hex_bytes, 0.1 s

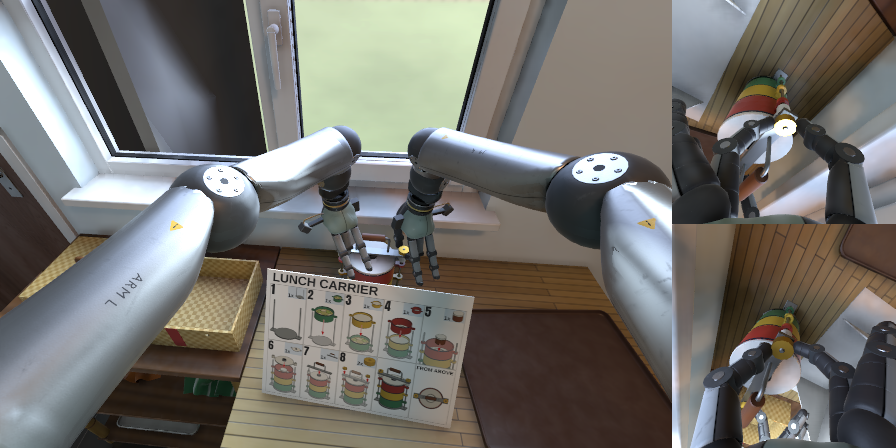R 171 577 561, -6 99 9, 41 10 -91, 22, tips 0 -22 145, 23 98 133, 0 18 146, -23 98 133. L 14 576 580, 9 99 11, -42 -6 91, 23, tips 0 23 145, 23 -102 129, 0 -18 147, -23 -102 130. Base. Head 4 41. Camera 1564, 0 66 75, 100 0 0

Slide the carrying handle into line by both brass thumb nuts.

800800800800800800F4A8008317D88007DA8248007CB7C58007E181E800800800800800800F5C80079F7B180082881B80087E786800823815800800800800800
